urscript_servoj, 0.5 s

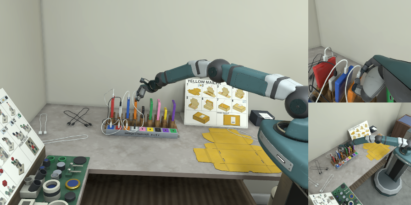R joints 53 80 37 14 41, 587 -647 169, 49 0 -87, 9 -99 5, 2, tips 20 34 107, 19 57 109, 6 45 62. Torso joints 767. Base. Camera 616 741 707, -9 -93 -37, -99 6 10
servoj([0.9266, 1.4048, 0.6511, 0.2432, 0.7111])
rq_move(250)
set_thumb([0.020, 0.034, 0.107])
set_index([0.019, 0.057, 0.109])
set_middle([0.006, 0.045, 0.062])
set_torso([0.767])
set_base([0.000, 0.000, 0.0000])

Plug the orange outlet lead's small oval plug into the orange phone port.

servoj([0.9279, 1.3818, 0.6874, 0.2325, 0.7101])
set_thumb([0.020, 0.032, 0.108])
set_index([0.019, 0.058, 0.109])
set_middle([0.006, 0.046, 0.062])
set_base([0.000, 0.000, 0.0001])
